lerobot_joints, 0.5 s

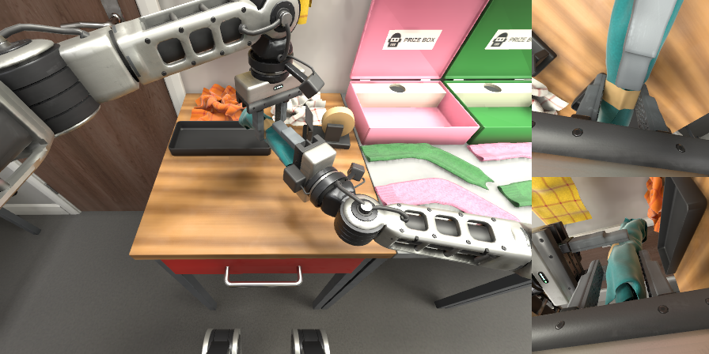R joints 40 44 -81 123 -46 -45 4, 455 -26 936, 85 53 0, 0 0 -100, 46. L joints 84 8 -80 74 -99 97 -83, 486 -7 932, 0 0 -100, -53 85 0, 36. Torso joints 383. Base. Head 0 52. Camera 115 0 1249, 62 0 -79, 0 -100 0
{"right_j1.pos": 40.4, "right_j2.pos": 43.5, "right_j3.pos": -80.6, "right_j4.pos": 122.6, "right_j5.pos": -46.3, "right_j6.pos": -45.0, "right_j7.pos": 4.0, "right_grip.pos": 42, "left_j1.pos": 83.5, "left_j2.pos": 7.8, "left_j3.pos": -79.5, "left_j4.pos": 73.7, "left_j5.pos": -98.9, "left_j6.pos": 97.4, "left_j7.pos": -83.3, "left_grip.pos": 33, "t1.pos": 383.1, "forward.pos": 0.0, "left.pos": 0.0, "turn_left.pos": 0.0, "pan.pos": 0.0, "tilt.pos": 52.0}

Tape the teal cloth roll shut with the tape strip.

{"right_j1.pos": 39.4, "right_j2.pos": 44.7, "right_j3.pos": -80.6, "right_j4.pos": 123.9, "right_j5.pos": -47.4, "right_j6.pos": -45.3, "right_j7.pos": 4.3, "right_grip.pos": 42, "left_j1.pos": 83.8, "left_j2.pos": 7.8, "left_j3.pos": -79.5, "left_j4.pos": 72.1, "left_j5.pos": -98.9, "left_j6.pos": 97.3, "left_j7.pos": -85.0, "left_grip.pos": 28, "t1.pos": 383.2, "forward.pos": 0.0, "left.pos": 0.0, "turn_left.pos": 0.0, "pan.pos": 0.0, "tilt.pos": 52.0}
